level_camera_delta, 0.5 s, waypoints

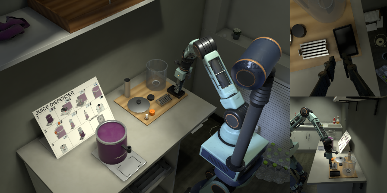R 241 1349 1535, -10 99 9, 69 1 73, 22. Base. Camera 2245, 1 68 73, 100 -2 0

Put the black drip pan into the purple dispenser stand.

R497559512500499500500 B500500500
